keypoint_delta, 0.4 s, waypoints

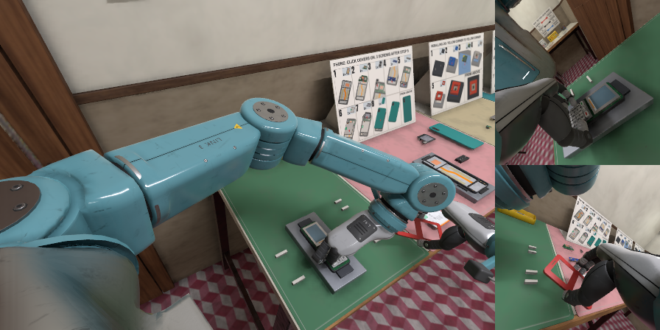R 384 432 280, -18 91 36, 18 -33 93, 45, tips 15 16 124, 21 76 126, 4 76 126. L 183 466 235, -5 100 7, 88 1 48, 22, tips 17 -21 107, 17 -71 108, 6 -44 63. Base. Camera 489, 0 66 75, 100 0 0

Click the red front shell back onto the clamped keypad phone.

R500500500503495514497505486t502518497i499489498m500494499 L500497500504499502496499498t500502500i500498500m500500500 B500500500
